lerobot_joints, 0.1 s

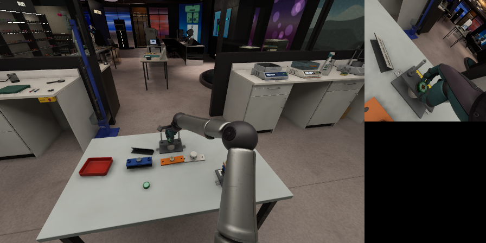R joints 26 51 43 71 -40 34 9, 732 17 76, 0 0 -100, 98 21 0, 29, tips 15 25 124, 24 69 125, 7 69 126, -10 40 66, -21 39 59. Torso joints 586. Base. Camera 29 130 673, 81 -22 -54, -26 -97 0
{"j1.pos": 25.8, "j2.pos": 51.3, "j3.pos": 43.1, "j4.pos": 70.7, "j5.pos": -40.5, "j6.pos": 33.8, "j7.pos": 9.1, "grip.pos": 30, "thumb_x.pos": 15.3, "thumb_y.pos": 25.2, "thumb_z.pos": 124.1, "index_x.pos": 23.8, "index_y.pos": 68.7, "index_z.pos": 125.5, "middle_x.pos": 6.6, "middle_y.pos": 69.2, "middle_z.pos": 125.6, "ring_x.pos": -9.9, "ring_y.pos": 40.2, "ring_z.pos": 65.8, "little_x.pos": -21.2, "little_y.pos": 38.9, "little_z.pos": 59.2, "t1.pos": 586.2, "forward.pos": 0.0, "left.pos": 0.0, "turn_left.pos": 0.0}

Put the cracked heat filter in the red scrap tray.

{"j1.pos": 25.8, "j2.pos": 51.3, "j3.pos": 43.1, "j4.pos": 70.7, "j5.pos": -40.5, "j6.pos": 33.8, "j7.pos": 9.2, "grip.pos": 13, "thumb_x.pos": 15.8, "thumb_y.pos": 35.1, "thumb_z.pos": 122.1, "index_x.pos": 22.8, "index_y.pos": 62.7, "index_z.pos": 124.0, "middle_x.pos": 5.6, "middle_y.pos": 63.7, "middle_z.pos": 123.5, "ring_x.pos": -9.9, "ring_y.pos": 40.2, "ring_z.pos": 63.8, "little_x.pos": -20.7, "little_y.pos": 38.9, "little_z.pos": 57.2, "t1.pos": 586.3, "forward.pos": -0.1, "left.pos": 0.0, "turn_left.pos": 0.0}
